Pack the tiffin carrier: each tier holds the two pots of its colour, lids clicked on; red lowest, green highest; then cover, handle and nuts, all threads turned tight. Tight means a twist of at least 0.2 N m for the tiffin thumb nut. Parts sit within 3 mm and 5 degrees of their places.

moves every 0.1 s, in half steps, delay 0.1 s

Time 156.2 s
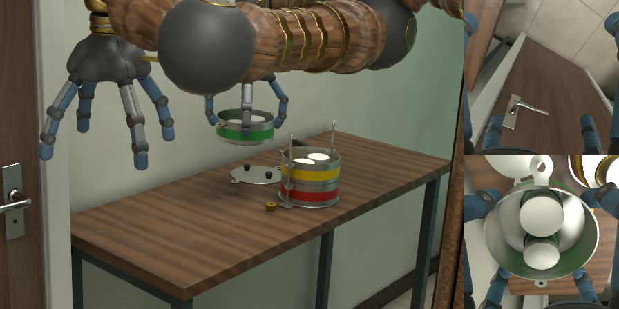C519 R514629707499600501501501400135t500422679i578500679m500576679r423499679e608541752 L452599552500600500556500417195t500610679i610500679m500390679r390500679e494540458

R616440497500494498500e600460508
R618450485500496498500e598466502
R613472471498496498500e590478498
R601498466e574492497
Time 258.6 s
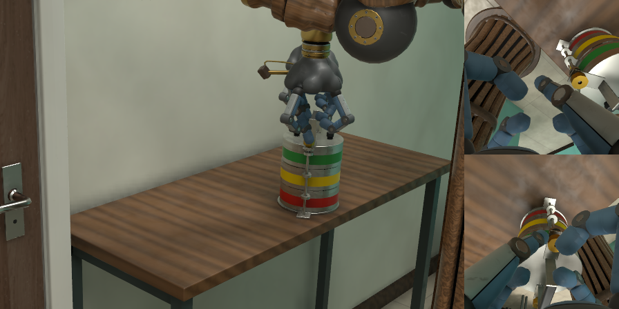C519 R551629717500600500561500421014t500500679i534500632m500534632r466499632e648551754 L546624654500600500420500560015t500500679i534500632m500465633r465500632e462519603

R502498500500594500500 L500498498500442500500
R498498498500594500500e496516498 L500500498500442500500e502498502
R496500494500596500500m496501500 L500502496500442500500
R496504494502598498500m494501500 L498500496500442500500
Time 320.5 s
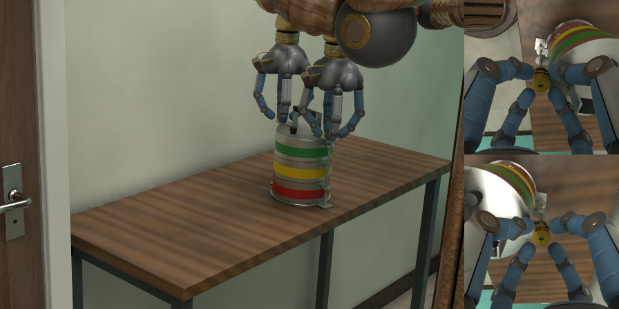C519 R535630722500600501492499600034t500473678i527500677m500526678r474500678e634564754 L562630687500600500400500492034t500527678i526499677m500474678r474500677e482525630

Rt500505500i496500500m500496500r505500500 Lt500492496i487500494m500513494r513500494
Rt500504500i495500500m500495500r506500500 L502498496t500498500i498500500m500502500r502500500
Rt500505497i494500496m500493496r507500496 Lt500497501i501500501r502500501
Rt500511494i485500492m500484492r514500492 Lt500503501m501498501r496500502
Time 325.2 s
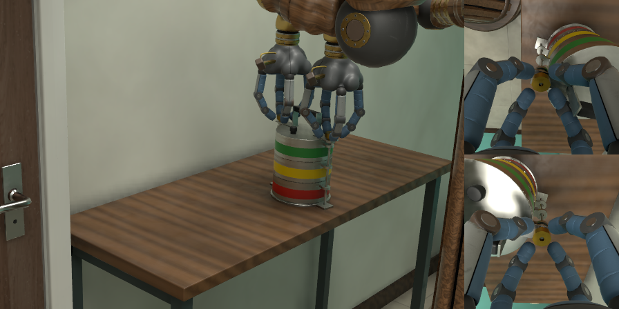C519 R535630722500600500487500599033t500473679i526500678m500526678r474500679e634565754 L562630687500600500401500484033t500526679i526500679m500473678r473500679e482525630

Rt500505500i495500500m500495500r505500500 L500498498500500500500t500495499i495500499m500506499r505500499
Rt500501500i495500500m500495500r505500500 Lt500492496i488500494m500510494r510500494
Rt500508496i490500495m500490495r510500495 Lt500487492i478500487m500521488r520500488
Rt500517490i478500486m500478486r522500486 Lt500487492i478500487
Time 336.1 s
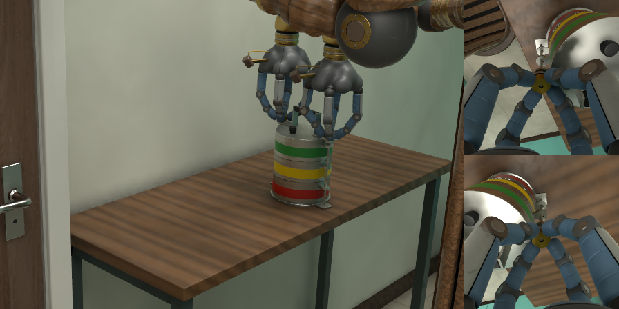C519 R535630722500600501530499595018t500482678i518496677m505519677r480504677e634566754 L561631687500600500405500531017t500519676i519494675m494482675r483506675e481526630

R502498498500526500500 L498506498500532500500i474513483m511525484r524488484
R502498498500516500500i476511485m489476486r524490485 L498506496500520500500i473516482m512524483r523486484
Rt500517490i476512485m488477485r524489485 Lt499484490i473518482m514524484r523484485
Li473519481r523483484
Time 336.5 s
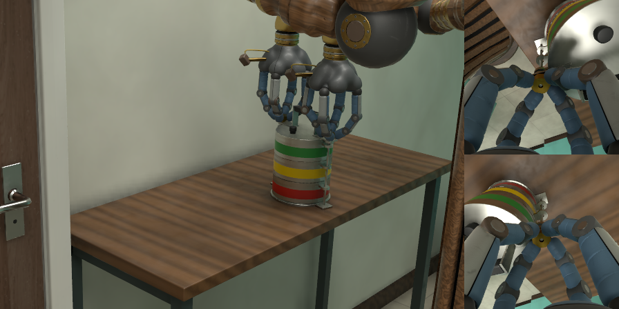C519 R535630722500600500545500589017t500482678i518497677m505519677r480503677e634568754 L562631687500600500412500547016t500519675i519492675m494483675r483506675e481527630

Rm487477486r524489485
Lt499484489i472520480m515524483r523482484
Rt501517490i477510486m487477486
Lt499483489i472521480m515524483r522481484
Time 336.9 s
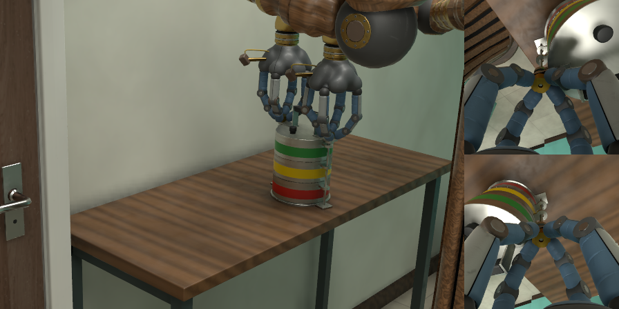C519 R535630722500600500545500589018t500482678i518499677m504519677r480501677e634568754 L562631687500600500412500547017t500519675i520494675m495482675r483505675e481527630

L498504496t499483490i471522480m515524484
R502496496t501517490i478508486m487478486 L498498494t499483489r522481484
Rt501513493i483504490m494483490r518496490 L496492494t499487492i475514484m506520487r518489488
R500496496t500504498i494502497m498494497r506498497 L496492496t500494497i491504496m503506497r505503498
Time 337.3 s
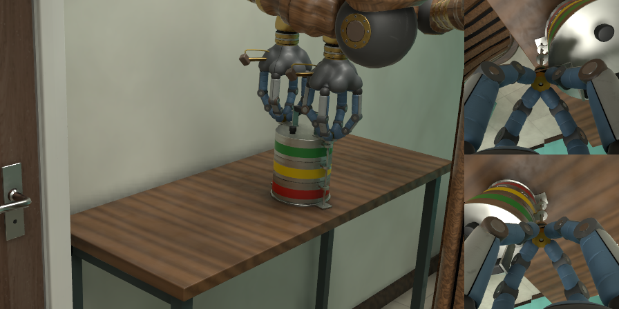C519 R536630722500600500545500589018t500482678i518501677m499520677r480500678e634568754 L562631687500600499412500547018t500520676i521497676m499483675r486492673e481527629

Rt500499500i500499500m501500500r500501500 L498492498502504500500t500499499i499497499m498499500r497512502
Rt500498500i501499500m501501500r499500500 Lt500499499i500497499m498498500r496510502
Rt500498500i502500500r499499500 Lt500500499i500498499m498497500r496508501
Rt500498499i502500499m500501499r498499499 Lt500501499i500500499r497504500
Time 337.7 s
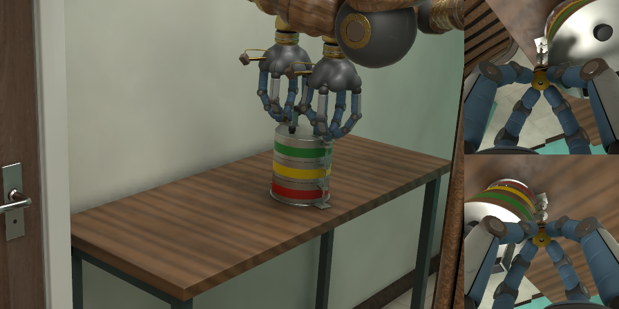C519 R535630722500600500545500589022t500480678i520500678m500522678r478501678e634568754 L561630687500600500412500548021t500522676i523495677m497481675r482501675e481527629

Rt500494500i506500499m500505499r495499499
Rt500492500i508500500m500508500r493500500 Lm500499500
Ri507500501m500508501 Lt500500499
Rt500496501m500503502
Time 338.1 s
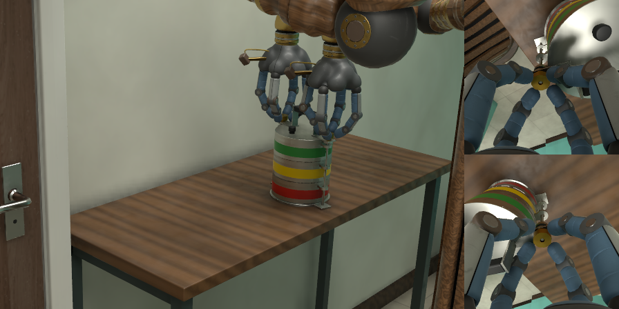C519 R535630722500600500545500589035t500473678i526500677m500528677r473500678e634568754 L561630687500600500412500548024t500522676i524495676m496479675r480504675e481527629

Ri502500501m500500501r499500501
hold
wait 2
R502498498502466500500e502490502 L500498496500462500500e504496502
R502498498500432502500t500501500 L498498496500424500500t500505504i504505503m504493504r493496504
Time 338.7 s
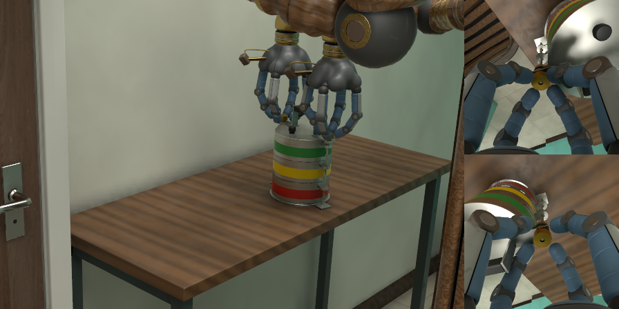C519 R535630722500600500542500591039t500471679i529500678m500529679r471500679e634568754 L561630687500600500411500545024t500522675i524495676m496479675r480504675e481527629

R502496498500424500500t500504498i496500498m500495498r505500498e502484502 L500500496500418500500t500505503i501505501m504498502r497496502e506490502
R502498498500430500500t500502500i499500500m500498500r502500500 L500500496500428500500t500499500i493504497m503506498r506497498
R500498496500458500500t500507500i494500500m500493500r507500500 L500498496500456500500t500487493i479501489m501521489r521499489
R500500496500486500500t500503500i499500500m500499500r501500500 Lt500497502i499501502m500501502r501500502
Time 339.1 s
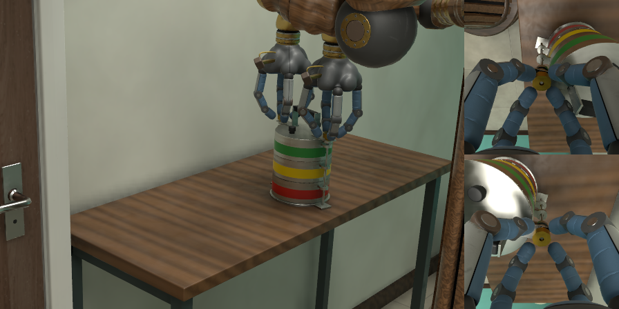C519 R536630722500600500490500599034t500473678i527500678m500527678r473500678e635564754 L561630687500600500401500489025t500525677i522500676m500480676r480500676e482524629

R500498498t500508496i488500495m500487494r513500494 Lt500501503i505500503m500494503r495500503
Rt500501500i499500500m500498500r502500500 Lt500497498i492499496m500507496r508500496
Rt500502502i499500502m500498502r502500502 Lt500487491i478500486m500521486r521500486
Rt500500501i499500500m500498499r502500499 Lt500481488i471500482m500529482r529500482
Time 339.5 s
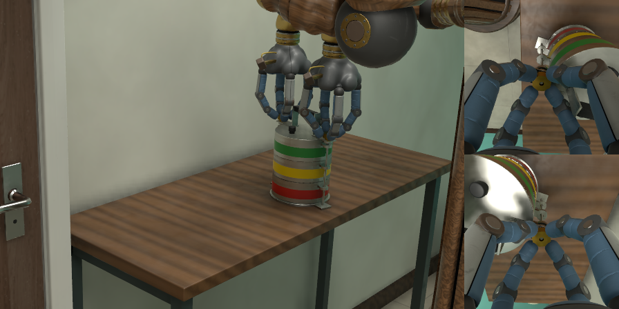C519 R536630722500600500487500599023t500479677i521500677m500521677r478500678e635564754 L561630686500600500401500487021t500521677i521500677m500481676r481500676e482524629

Rt500509494i485500492m500485491r516500491 Lt500483491m500527485r527500484
R500500496502502500500t500514490i479500486m500479486r521500486 Lt500481490i470499482m500529483r529500482
R500504496500506500500i481500488m500481488 L500504496500506500500t500481489i470499481m499529482r529500481
R500508496500514500500i481500488m499481488r520500487 L500512496500514500500i469499480m499529480
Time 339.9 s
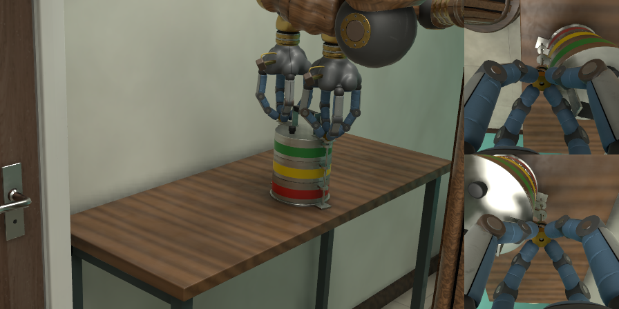C519 R536631723500600500489500599018t500481676i519500676m501519676r481501676e635565754 L561630687500600500401500489018t500520677i520501676m500483676r483500676e481524629

R500508496500526500500t500514492i478500487m499478486r523499486e496510498 L500512498500524500500
R500508496500536500500t500516490i475501484m498475484r525498484e496510498 L500512498500536500500
R500508496500542500500t500517489i473502482m497473482r526497482e498512498 L500512498500542500500
R500508496500544500500i473504482m495473482r526495483e498514498 L498510498500544500500t500480488i471503481m503528481r530497480
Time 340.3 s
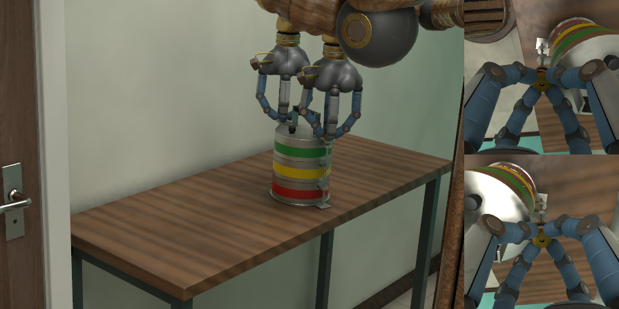C519 R536631722500600501509499600018t500481676i519497675m504519676r482503675e635565754 L561631686500600500400500510017t500520677i519498676m497484676r482503676e481525629

R498506498500544500500m493473482r526493483e498514498 L500510498500542500500
R500506498500542500500i474508483m491473483r525490484 L500510500500540500500i472507482m507528482r530493480
R500506496500538500500i475510484m490474483r526488483 L500510500500538500500i473509482m509528482r530491480
R502506496498532500500i475512484m488474484r527486483 L500510498500532500500i472512482e500508502
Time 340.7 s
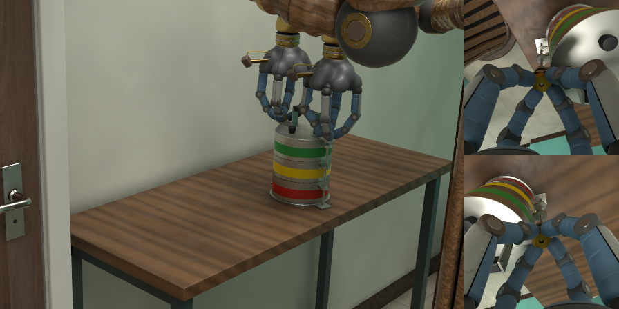C519 R536631723500600501539499592017t500482675i518494674m507518675r481507675e635567754 L561631686500600500408500539017t500520677i518494676m494484675r484506676e481526629

R502506496498520500500i475513484m487475484r527484483 L498510496500518500500i471514481m511527482r527488481
Ri475514483m486475483r527483482 Li470516480r526486482
L498508496500502500500
Rt501517489i475516483m484475483r527482481 Li470518480m513526482r526484482
Rt501517489i475517483r527481481 Li470519480m514526482r526483482
Li470521480r526482482
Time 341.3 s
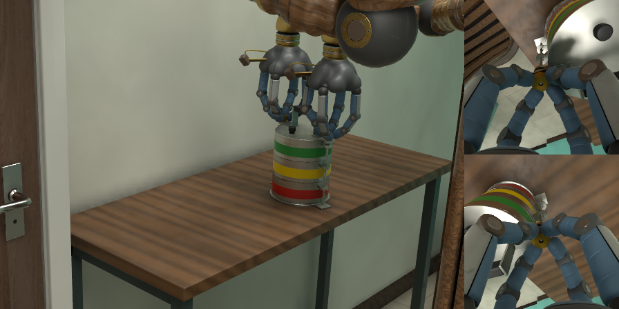C519 R536631723500600500549500587017t500481676i518494675m507518675r481507675e635569753 L561631687500600500413500549015t500520676i519493676m494485675r485507675e481527629

R502504494t501517489i475518483m483475483r527480481 L498508496500500502500t499480488i470522479m515526482r526481482
R500498494 L498502496500486502500
R500492494t501514492i482503489m490480488r523488486 L498496496500476500500t499485491i474515483m507521486r522487486
R500490492t500505497i494500497m497493497r508496496 L498496496502484500500t500495497i491504496m503507496r507496496
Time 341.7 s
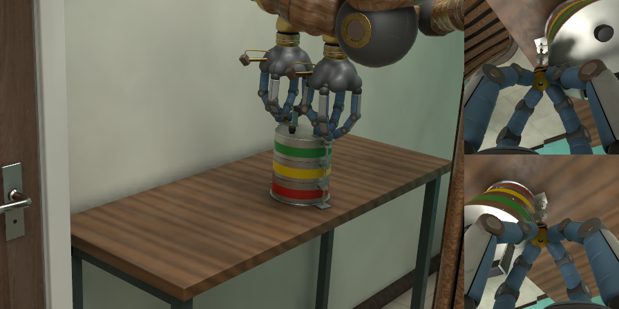C519 R536631723500600500549500587018t500480676i517506674m505517675r480504676e635569753 L561631687500600500410500544016t500520677i520495677m496485675r485506675e481526630

R500492492t500500499i501498501m502500500r501501500 L498496494502494500500t500500499i499498500m498500500r499501500
Rt500499499i502498500m501501499r500501499 Lt500501500i499499500m498499500r498501500
Rt500499499i502498499m500502499r499500499 Lt500501499i500500499m499499499r498501499
Rt500498500i502499499m499501499r499499499 Lt500502500i501500499m500499499r499500499
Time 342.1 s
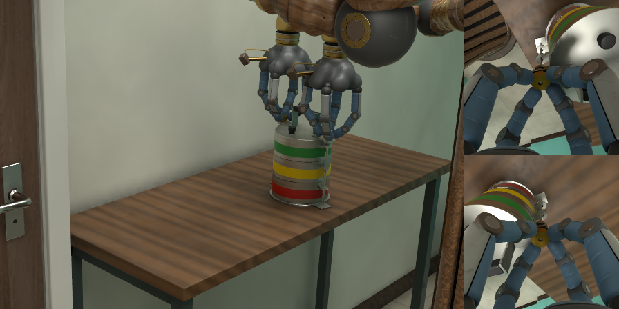C519 R536630723500600500550500587022t500478676i520504676m507520676r479506676e634569753 L561630687500600500407500537021t500522677i522493677m495482677r482506676e481526629

Rm499501499 Lt500503499i503500499m500498499r497500499
Rr499499500 Lt500503500i504500500
Lt500501500i502500500r498500500
Lt500501501i502502501m502495501r495498502
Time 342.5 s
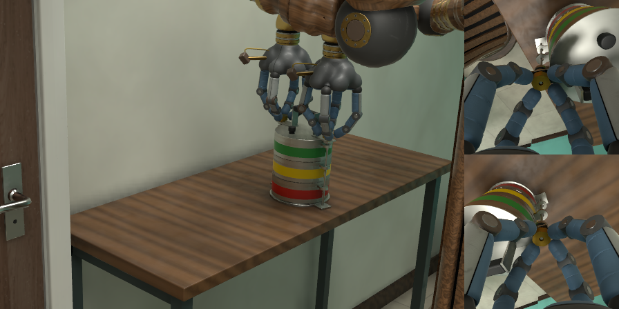C519 R535630722500600500550500587025t500477676i521504675m506521675r478505676e634569753 L561630686500600500407500537025t500525676i524493676m495480676r480507675e481526629

Lt500502501i503504501m503493502r494496502
Lt500503502i503505502m504493503r493495503
Li503504501m503495502r495496502
Lt500502501i502503501
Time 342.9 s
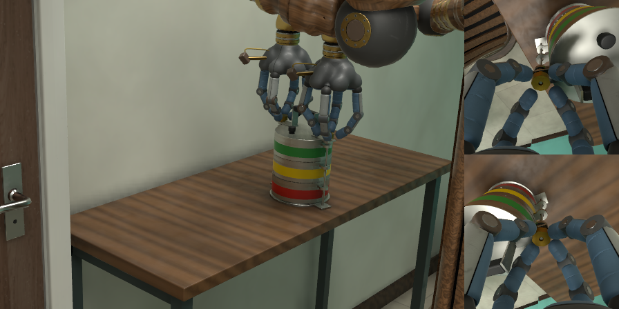C519 R536630722500600500550500587025t500477676i521504675m506521675r477505676e635569753 L561630686500600500407500537035t500528678i527498678m498473678r474502678e481526629

hold
R502498496502494500500 L500498498500496500500
R502498496502460500500e496486502 L498498496500476500500r499499500e502496500
R500498498500426498500t500495503i507496504m494508504r494495503 L498498496500454500500m501499500
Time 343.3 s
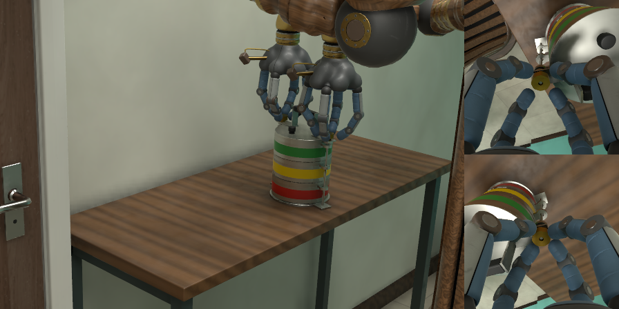C519 R536630722500600501548500587025t500477676i521504675m506521675r477505676e635568753 L561630687500600500407500536038t500529679i528500678m499472678r472501678e481526629

R500498498500418498500t500498501i503496502m494504502r499495501 L498498496500438500500t500497498i496500498m501504498r504499498e502494500
R500498496500428500500t500503499i496497499m496496499r506496498 L500500496500434500500t500498500i499500500m500501500r501500500
R500498496500458500500t500500501i501499501m499502502r499499501 L500500496500460500500t500493501i493500501m500506501r506500501
R502500498500486500500t500505502i499500502m500497502r501500502e498496500 L500498496500488500500t500497501i499500501m500501501r501500501
